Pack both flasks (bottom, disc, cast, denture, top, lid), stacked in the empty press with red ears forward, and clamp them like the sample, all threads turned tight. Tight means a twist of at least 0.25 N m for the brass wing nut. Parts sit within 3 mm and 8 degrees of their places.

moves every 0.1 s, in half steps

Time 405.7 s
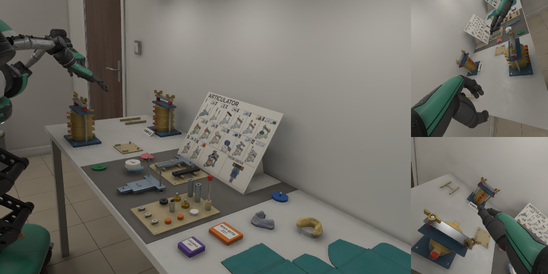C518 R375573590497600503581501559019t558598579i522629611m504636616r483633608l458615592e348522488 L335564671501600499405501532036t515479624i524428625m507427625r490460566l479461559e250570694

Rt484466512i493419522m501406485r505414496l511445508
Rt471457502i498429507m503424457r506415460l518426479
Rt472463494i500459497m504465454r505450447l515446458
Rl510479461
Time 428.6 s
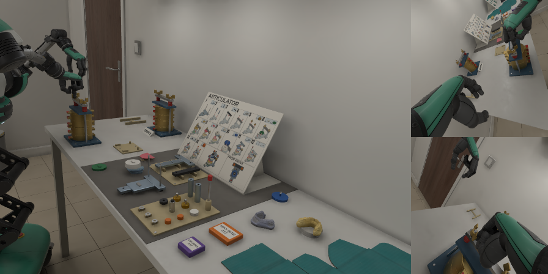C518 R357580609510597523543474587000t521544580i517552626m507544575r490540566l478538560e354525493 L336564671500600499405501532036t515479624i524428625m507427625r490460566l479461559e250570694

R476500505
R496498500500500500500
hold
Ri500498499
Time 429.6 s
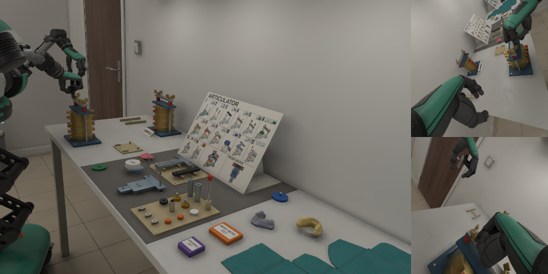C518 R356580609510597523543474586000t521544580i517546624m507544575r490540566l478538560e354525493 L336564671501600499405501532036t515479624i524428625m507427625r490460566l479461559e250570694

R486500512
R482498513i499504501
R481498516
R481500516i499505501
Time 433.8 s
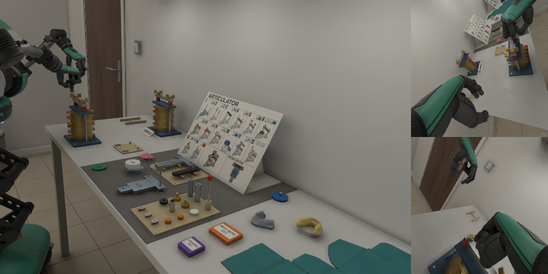C518 R355574610511597523542475587000t521544580i517548625m507544575r490540566l478538560e352524492 L335564671501600499405501532036t515479624i524428625m507427625r490460566l479461559e250569694

R532498475e494512470
R548498461501500502500e491520455
R558496454
R559496453
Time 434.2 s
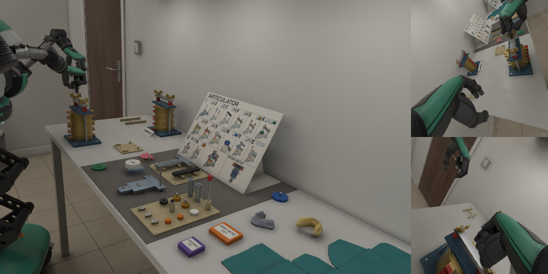C518 R364573602510597524542475587000t521544580i517548625m507544575r490540566l478538560e351528484 L335564671501600499405501532036t515479624i524428625m507427625r490460566l479461559e250570694

R550498460
R536498473
R523498484
R513498489
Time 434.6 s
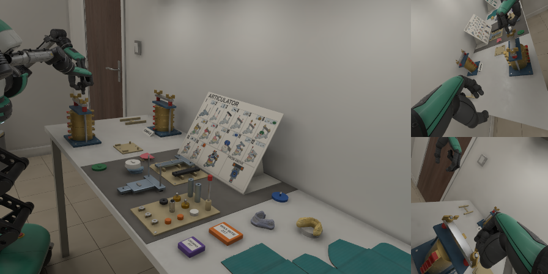C518 R373573596510597523542475587000t521544580i517548625m507544575r490540566l478538560e351533478 L335564671501600499405501532036t515479624i524428625m507427625r490460566l479461559e250570694

R507498492
R505500496
R504500498
hold
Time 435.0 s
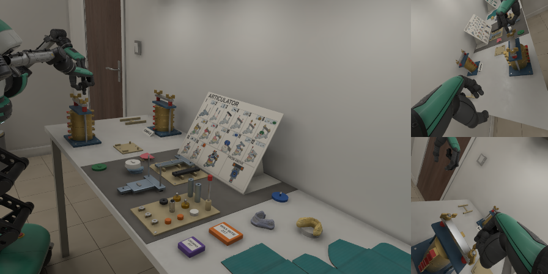C518 R374573595510597523542475587000t521544580i517548625m507544575r490540566l478538560e350534478 L335564671501600499405501532036t515479624i524428625m507427625r490460566l479461559e250570694

hold
hold
R496506497
R494516496
R496524495498502501500
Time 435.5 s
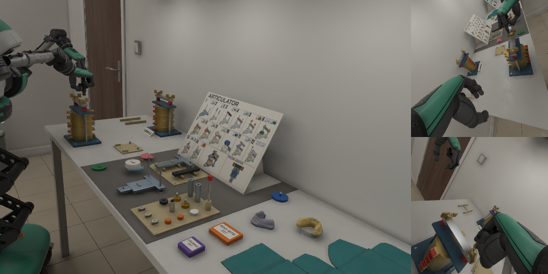C518 R373575594510597523542475587000t521544580i517548625m507544575r490540566l478538560e350534477 L335564671501600499405501532036t515479624i524428625m507427625r490460566l479461559e250570694

R496528497e500500500
R497524499
R500516500
R500508500
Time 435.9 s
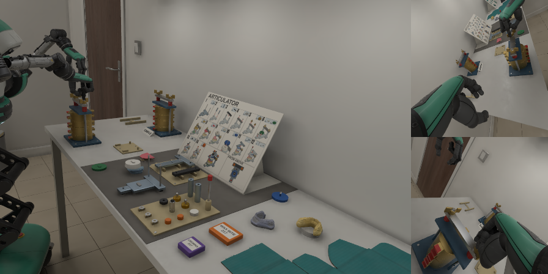C518 R373579594510597522543476587000t521544580i517548625m507544575r490540566l478538560e351535477 L335564671501600499405501532036t515479624i524428625m507427625r490460566l479461559e250570694

hold
hold
R500500500
R503500501
R508500503
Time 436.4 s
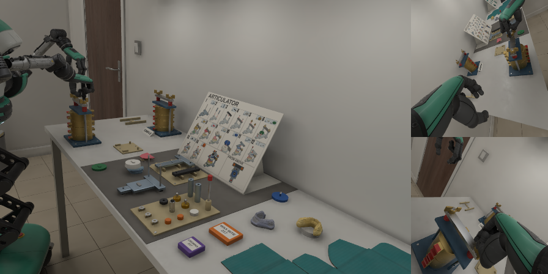C518 R373580594510597522543476587000t521544580i517548625m507544575r490540566l478538560e351535477 L335564671501600499405501532036t515479624i524428625m507427625r490460566l479461559e250570694

R511500504
R512498503
R512498501
R511500499
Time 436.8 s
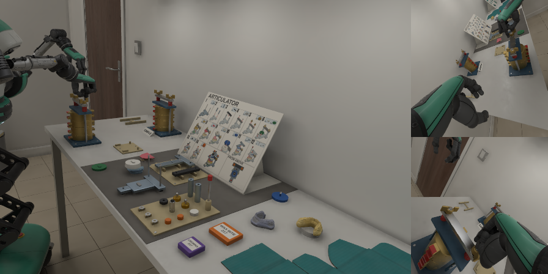C518 R375580595509597522543476587000t521544580i517547624m507544575r490540566l478538560e352535478 L335564671501600499405501532036t515479624i524428625m507427625r490460566l479461559e250570694

R513500496i500501500
R514500493i500501500
R514500493i500502501
R513498491i499503501
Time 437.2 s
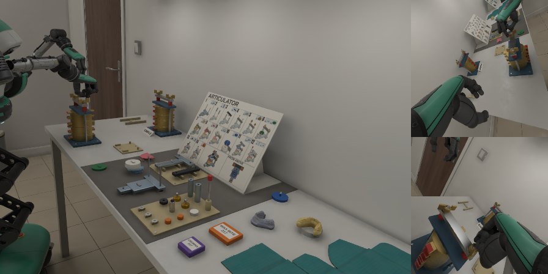C518 R378580594509597522542476587000t521544580i518546624m507544575r490540566l478538560e352536478 L335564671501600499405501532036t515479624i524428625m507427625r490460566l479461559e250570694

R514498488
R514500488i499502501
R514500488
R511500486
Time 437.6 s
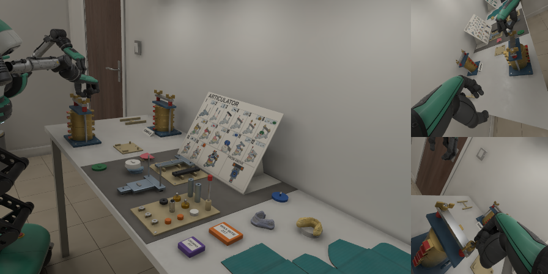C518 R379580593509597523542476587000t521544580i517549625m507544575r490540566l478538560e351537476 L335564671501600499405501532036t515479624i524428625m507427625r490460566l479461559e250570694

R510500484
R508500485
R506500484
R506500484i500499500
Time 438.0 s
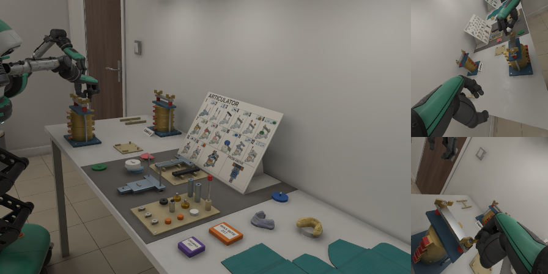C518 R380580590509597523543476587000t521544580i517552626m507544575r490540566l478538560e351538474 L335564671501600499405501532036t515479624i524428625m507427625r490460566l479461559e250570694

R503500483
R501500484
R498500483i501495499e489498487
R497500484500500500500i501494498
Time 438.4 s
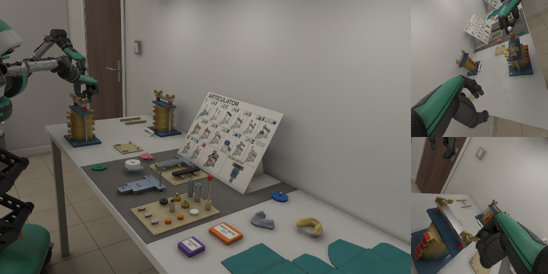C518 R380580588510597523542476587000t521544580i516554626m507544575r490540566l478538560e349539472 L335564671501600499405501532036t515479624i524428625m507427625r490460566l479461559e250570694

R495500485
R495502485
R493500486i501490497
R489500487i501488497
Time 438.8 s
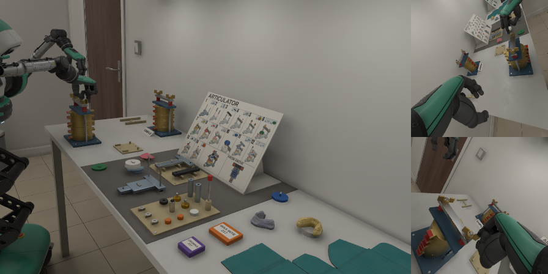C518 R379580586510597523542475587000t521544580i516557627m507544575r490540566l478538560e348539470 L336564671501600499405501532036t515479624i524428625m507427625r490460566l479461559e250569694

R488500488i502487496
R486500489
R482502491i502487496
R480502492i502487495
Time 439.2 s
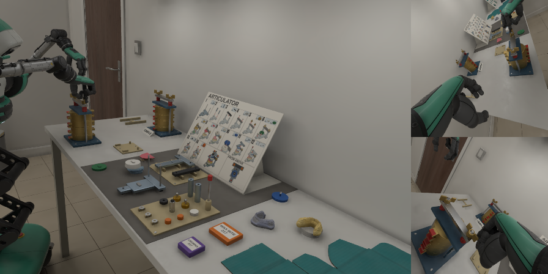C518 R378580585510597523543475587000t521544580i516552626m507544575r490540566l478538560e347540469 L336564671501600499405501532036t515479624i524428625m507427625r490460566l479461559e250569694

R479500493i502486495
R478500495
R475500499i503483494
R474500502i503484494
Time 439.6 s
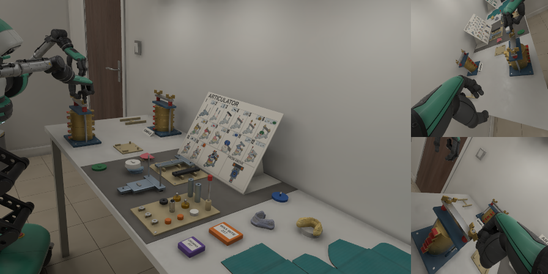C518 R377580584510597523543475587000t521544580i516553626m507544575r490540566l478538560e346540468 L336564671500600499405501532036t515479624i524428625m507427625r490460566l479461559e250569694

R496498500500500500500i503483494
hold
Ri503483493
R489498496i503484493
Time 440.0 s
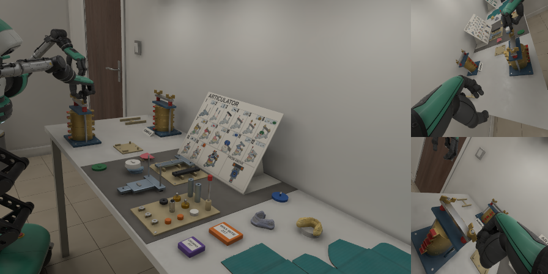C518 R378580585510597523544475586000t521544580i517549625m507544575r490540566l478538560e346540469 L336564671501600499405501532036t515479624i524428625m507427625r490460566l479461559e250569694

hold
hold
R483498497
R480498501
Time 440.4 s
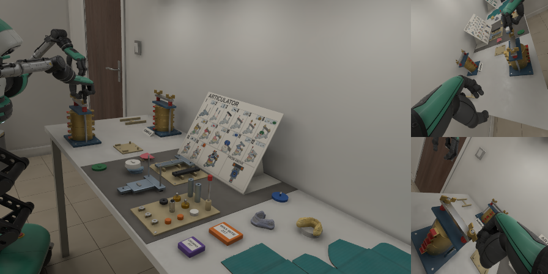C518 R377580585510597523544475586000t521544580i517549625m507544575r490540566l478538560e346540468 L336564671501600499405501532036t515479624i524428625m507427625r490460566l479461559e250569694

R477498502i503484493
R473498504
R471498505
R470498506i503483493
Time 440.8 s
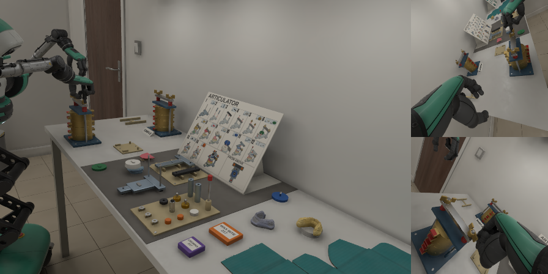C518 R377580585511597523544475586000t521544580i517550625m507544575r490540566l478538560e346540469 L337564671500600499405500532036t515479624i524428625m507427625r490460566l479461559e250569694

Ri503482492
hold
Ri504481492
hold
R470498506i504481491
R467498505i504480491
R465498501
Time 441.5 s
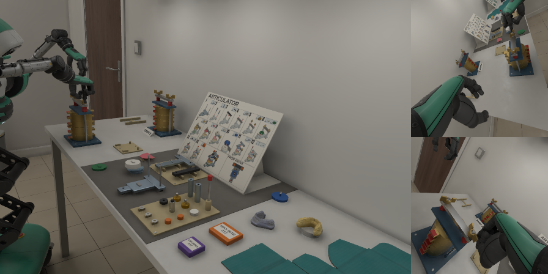C518 R377580585510597523545475586000t521544580i517550625m507544575r490540566l478538560e346540469 L337564671500600499405500532036t515479624i524428625m507427625r490460566l479461559e250569694

R463498502
R463498502i504478490
hold
hold
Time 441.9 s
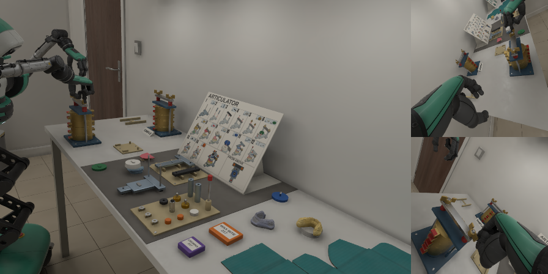C518 R377580584510597523545475586000t521544580i517552626m507544575r490540566l478538560e346540468 L337564671500600499405500532036t515479624i524428625m507427625r490460566l479461559e250569694

R475498503
R484496503500494500500
R493484504499494498500
R498472501
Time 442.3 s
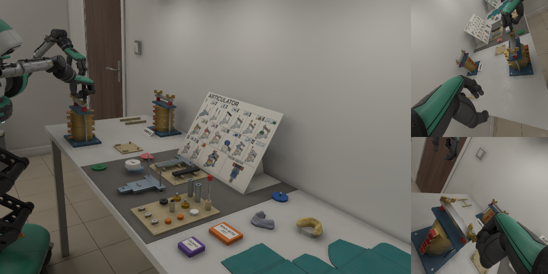C518 R378579585510597522543476587000t521544580i517547624m507544575r490540566l478538560e347540469 L336564671500600499405501532036t515479624i524428625m507427625r490460566l479461559e250569694

R496462500
R492462497e493486499
R492478497500498500500i502489494
Ri499504502
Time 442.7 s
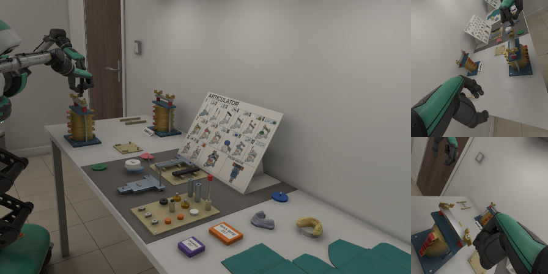C518 R377573585510597523542475587000t521543581i519537620m507544575r490540566l478538560e346538469 L335564671501600499405501532036t515479624i524428625m507427625r490460566l479461559e250569694

Ri499507503
Ri498508503
Ri499505502
Ri499505502
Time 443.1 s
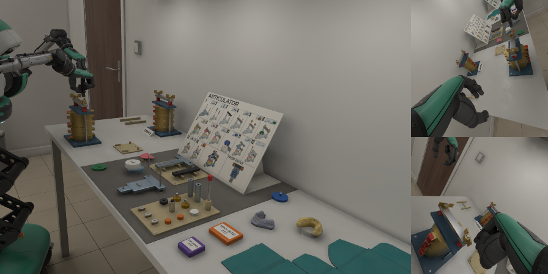C518 R377574585510597523542475587000t521544580i518546624m507544575r490540566l478538560e346538469 L335564671501600499405501532036t515479624i524428625m507427625r490460566l479461559e250569694

R499498498i500502501
Ri500501500
hold
hold
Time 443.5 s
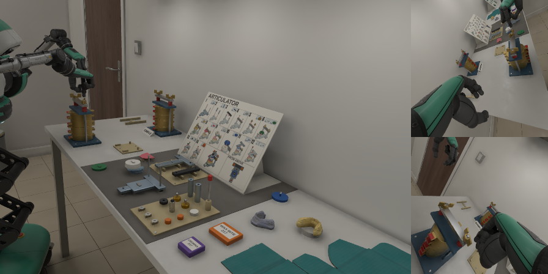C518 R377573585510597523542475587000t521544580i517547624m507544575r490540566l478538560e346538469 L335564671501600499405501532036t515479624i524428625m507427625r490460566l479461559e250569694

R514496488498496501500i499500500
R535492476494490501500i500501501
R558488460490484503500
R576486450488478503500
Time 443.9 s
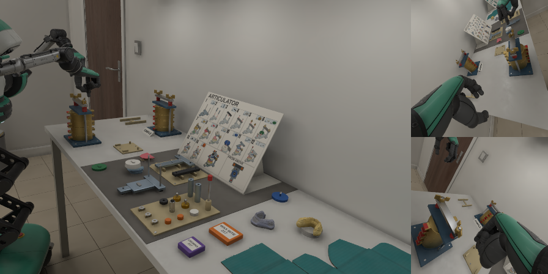C518 R386572578507598518534480592000t521544580i517548625m507544575r490540566l478538560e347541468 L335564671501600499405501532036t515479624i524428625m507427625r490460566l479461559e250569694

R585484445488474503500
R585484445486474503500e523504524
R585484445486474503500e524496531
R583484446486474503500
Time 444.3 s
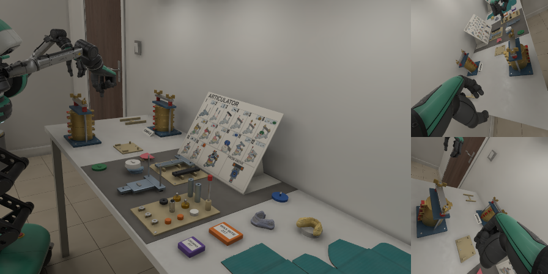C518 R404569566501600510516490598000t521544580i518547624m507544575r490540566l478538560e351543473 L335564671501600499405501532036t515479624i524428625m507427625r490460566l479461559e250569694

R583486446486476503500
R580486450487478502500
R561488461489482501500
R540492474493488499500
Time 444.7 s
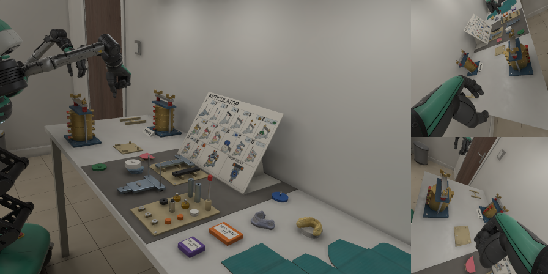C518 R418566557498600502501498600000t521544580i518547624m507544575r490540566l478538560e358542483 L336564671501600499405501532036t515479624i524428625m507427625r490460566l479461559e250569694

R523494484495494498500
R514496488497496499500
R510498493
R507500496498498501500
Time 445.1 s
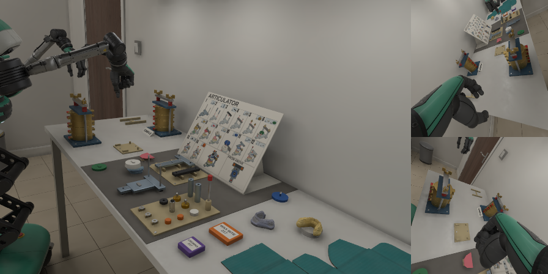C518 R421566555498600500499500600000t521544580i518547624m507544575r490540566l478538560e360542487 L335564671501600499405501532036t515479624i524428625m507427625r490460566l479461559e250569694

R504500498
R502498499
hold
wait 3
Rt499500508i499509503m499499504
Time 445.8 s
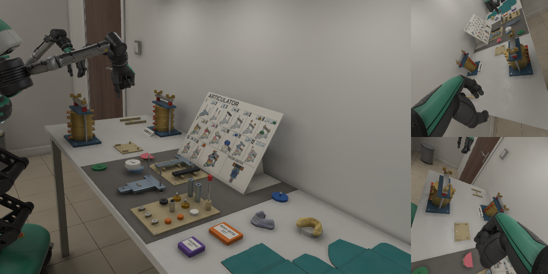C518 R422566555498600499498501600000t521544580i518547624m507544575r490540566l478538560e360542488 L335564671501600499405501532036t515479624i524428625m507427625r490460566l479461559e250569694

Rt498492529i499527505m499505522
Rt495468542i500545502m498528543
Rt495450534i504546498m498552543l501501499
Rt496452515i506529497m499549527
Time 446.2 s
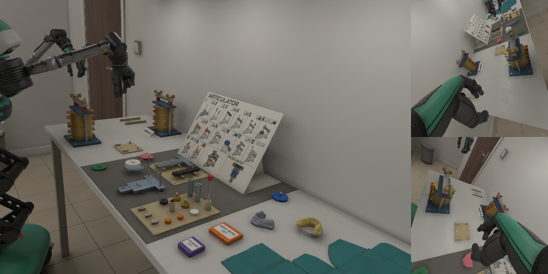C518 R422566555498600499498501600026t518527617i517579629m503557610r490540566l478538560e360542488 L335564671501600499405501532036t515479624i524428625m507427625r490460566l479461559e250569694

Rt498473501i506520496m503533508
Rt499489497m503518500
Rt500496499m502510499
hold
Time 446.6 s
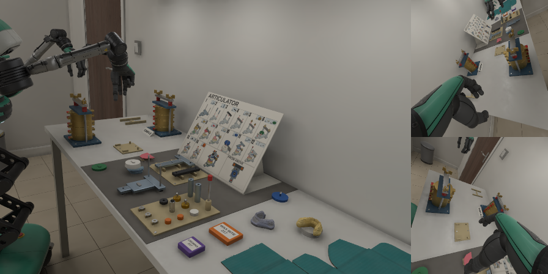C518 R422566555498600499498501600096t515489623i523604625m506605625r490540566l479539559e360542488 L335564671501600499405501532036t515479624i524428625m507427625r490460566l479461559e250569694

hold
hold
hold
hold
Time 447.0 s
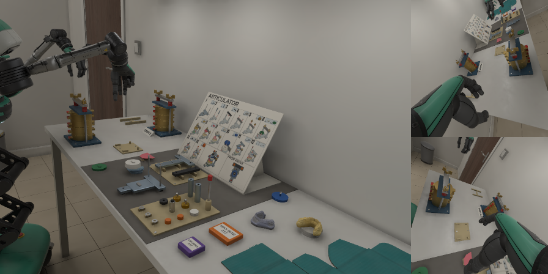C518 R422566555498600499498501600096t515488623i523604625m506606625r490540566l479539559e360542488 L335564671501600499405501532036t515479624i524428625m507427625r490460566l479461559e250569694

hold
hold
hold
hold
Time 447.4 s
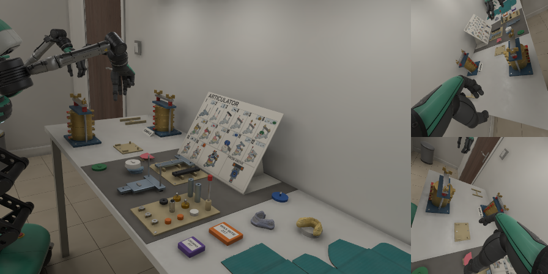C518 R422566555498600499498501600096t515488623i523604625m506606625r490540566l479539559e360542488 L335564671501600499405501532036t515479624i524428625m507427625r490460566l479461559e250569694

done
